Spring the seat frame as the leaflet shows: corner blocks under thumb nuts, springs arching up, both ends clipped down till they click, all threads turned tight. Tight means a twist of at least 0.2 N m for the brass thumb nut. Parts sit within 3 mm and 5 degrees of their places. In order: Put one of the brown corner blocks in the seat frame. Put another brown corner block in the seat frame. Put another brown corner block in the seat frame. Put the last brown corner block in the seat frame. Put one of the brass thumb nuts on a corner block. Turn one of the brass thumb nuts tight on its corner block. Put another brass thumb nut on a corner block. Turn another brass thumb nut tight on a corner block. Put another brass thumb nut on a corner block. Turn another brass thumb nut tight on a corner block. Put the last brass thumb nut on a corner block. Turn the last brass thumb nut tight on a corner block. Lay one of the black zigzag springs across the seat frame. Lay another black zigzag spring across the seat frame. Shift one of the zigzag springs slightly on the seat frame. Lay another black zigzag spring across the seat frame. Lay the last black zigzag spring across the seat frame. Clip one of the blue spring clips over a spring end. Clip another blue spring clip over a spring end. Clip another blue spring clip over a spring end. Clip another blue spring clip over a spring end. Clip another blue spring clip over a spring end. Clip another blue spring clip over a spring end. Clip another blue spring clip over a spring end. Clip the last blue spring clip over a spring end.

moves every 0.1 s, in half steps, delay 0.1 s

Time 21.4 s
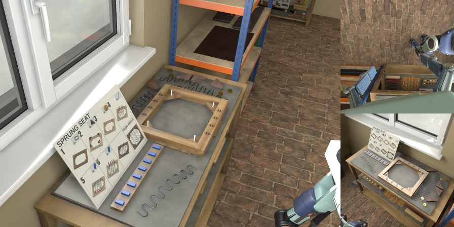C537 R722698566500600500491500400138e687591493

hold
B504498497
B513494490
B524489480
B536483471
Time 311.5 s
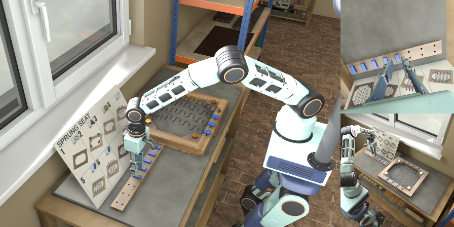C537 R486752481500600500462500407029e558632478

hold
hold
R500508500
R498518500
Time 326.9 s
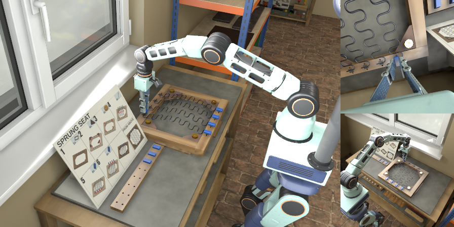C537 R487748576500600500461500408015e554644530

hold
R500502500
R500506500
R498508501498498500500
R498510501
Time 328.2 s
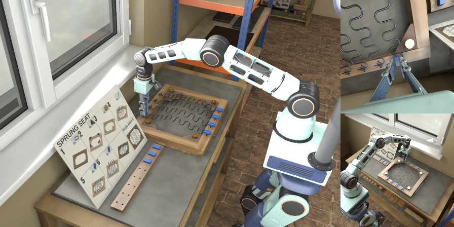C537 R487752576500600499462499407015e553647531

R500526500
R500530500
R500530500
R498504501
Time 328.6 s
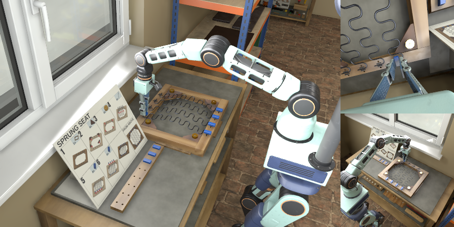C537 R487753576500600499462499407015e553648531

hold
hold
hold
hold
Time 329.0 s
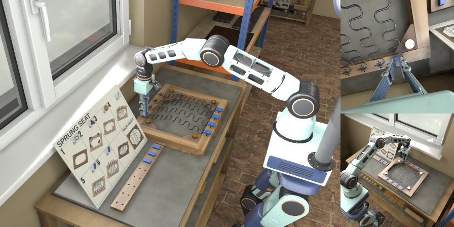C537 R487753576500600499462499407015e553647531

hold
R500502500
hold
hold
hold
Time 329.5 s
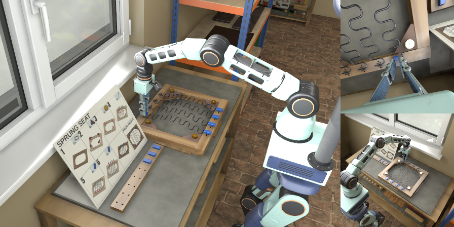C537 R487753576500600499462499407015e554647531

R500500500
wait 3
R500500500500500500510
R500500500500500500509
hold
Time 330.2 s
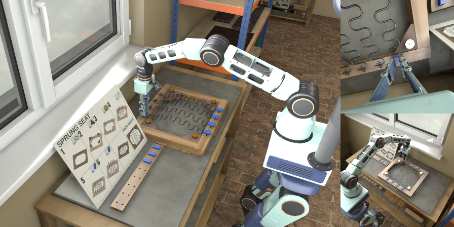C537 R487753576500600499462499407022e554647531

hold
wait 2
R502490499
R507476496
R527458484
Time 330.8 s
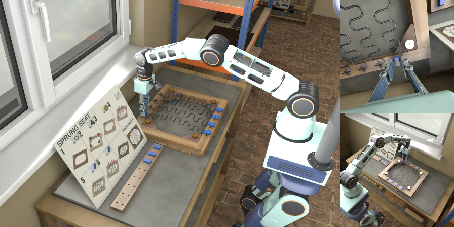C537 R487752576500600499462499407024e554646531

R545452468500500498505
R542458439
R527476410
R515490394
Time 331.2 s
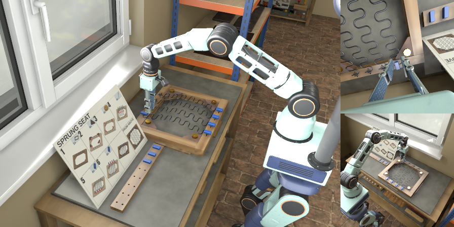C537 R495742566500600500462500407029e559628521

R508496388
R503500391
R501500393
R501502391
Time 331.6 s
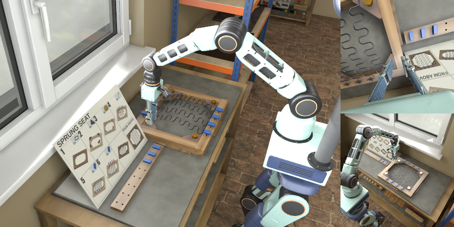C537 R496741545500600500462500407029e561622510

R501502391
R500510395e505494439
R496518396
R493536405
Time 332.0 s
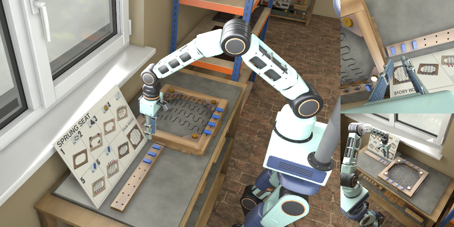C537 R497742521500600500462500407029e563619498

R488546425
R488542449
R493530471
R496516491
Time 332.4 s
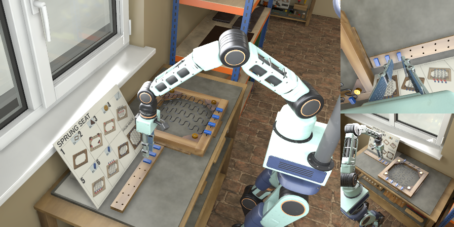C537 R495751504501600500462501407029e560624489

R499504498
hold
hold
R500508500
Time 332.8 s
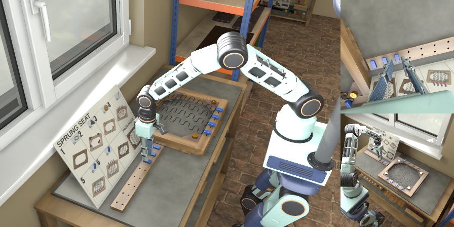C537 R494753503501600500462500407029e559625489

R500518500500502502500
R500524500
R500524502
R500522500
